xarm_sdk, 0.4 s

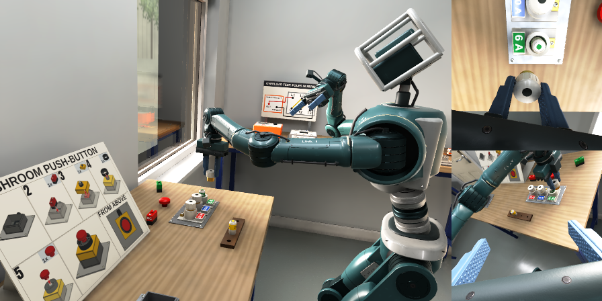R 350 -88 357, 39 73 -56, 71 -63 -32, 110. L 607 120 114, 0 0 -100, 100 2 0, 33. Base. Camera 49 1149 506, 43 -87 -25, -89 -45 6
right.set_servo_cartesian([350.1, -88.1, 356.6, -150.2, -50.1, 24.9])
right.set_gripper_position(850)
left.set_servo_cartesian([606.6, 120.2, 113.6, -179.9, 0.2, 91.0])
left.set_gripper_position(256)
base.move(0.0, 0.0, 0.0)

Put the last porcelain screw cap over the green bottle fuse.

right.set_servo_cartesian([350.0, -87.8, 356.6, -150.3, -50.1, 24.9])
left.set_servo_cartesian([622.9, 147.1, 106.4, -180.2, 0.3, 113.5])
left.set_gripper_position(190)
base.move(-0.2, 0.0, 0.0)
